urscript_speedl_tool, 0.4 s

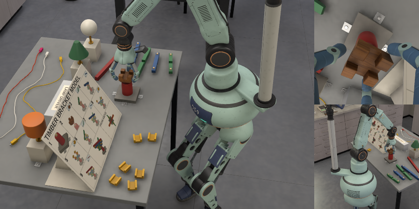R -141 1106 1386, -1 100 1, -19 1 -98, 73, tips 0 -44 147, 39 22 146, -39 22 146. Base. Camera 1225, 0 68 73, 100 1 0

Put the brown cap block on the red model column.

speedl(in_tool([0.001, -0.004, -0.101, 0.00, 0.00, 0.10]), a=5)
rq_move(144)
set_thumb([0.000, 0.012, 0.000])
set_index([-0.018, -0.009, 0.000])
set_middle([0.017, -0.010, 0.000])
set_base([0.000, 0.000, 0.000])
